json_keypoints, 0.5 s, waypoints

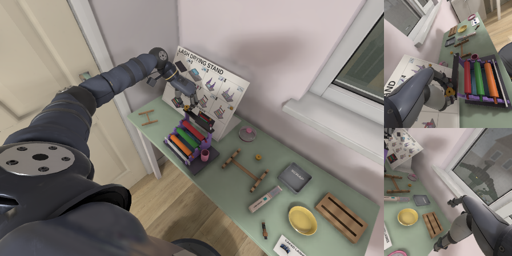R 378 -329 229, 32 12 -94, 88 32 34, 96, tips 15 -12 123, 24 105 125, 7 107 126, -10 40 66, -21 39 60. L 558 358 167, 2 -1 -100, -24 97 -2, 17, tips 15 -31 124, 24 -63 125, 6 -63 125, -10 -42 57, -22 -42 51. Base. Head 33 51. Camera 114 42 703, 52 34 -78, 54 -84 0
{"right": {"points": [339.2, -342.7, 341.3, 326.7, -347.4, 208.7, 429.1, -310.2, 248.4], "thumb": [15.3, -12.1, 123.0], "index": [24.1, 105.0, 124.6], "middle": [6.6, 106.5, 125.6], "ring": [-9.6, 40.1, 65.5], "little": [-21.5, 39.0, 59.6]}, "left": {"points": [555.9, 359.0, 286.8, 553.4, 375.7, 166.5, 562.4, 339.5, 167.1], "thumb": [15.2, -30.8, 124.2], "index": [23.5, -63.2, 125.2], "middle": [6.1, -63.0, 125.2], "ring": [-10.3, -41.8, 56.7], "little": [-22.0, -41.9, 51.3]}, "base": [0.0, 0.0, 0.000], "head": [0.575, 0.898]}

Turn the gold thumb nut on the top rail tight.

{"right": {"points": [339.2, -343.0, 341.2, 326.7, -347.6, 208.5, 429.1, -310.4, 248.3], "index": [24.1, 105.9, 124.2], "middle": [6.6, 106.7, 125.6], "ring": [-9.6, 40.2, 65.4], "little": [-20.9, 39.0, 59.2]}, "left": {"points": [556.8, 357.7, 287.8, 559.6, 368.0, 167.8, 556.8, 346.0, 167.9], "thumb": [14.2, -37.8, 122.2], "index": [23.5, -59.2, 124.2], "middle": [6.1, -58.0, 123.2], "ring": [-10.0, -42.5, 56.0], "little": [-21.5, -41.5, 51.4]}, "base": [0.1, 0.0, 0.000], "head": [0.572, 0.899]}
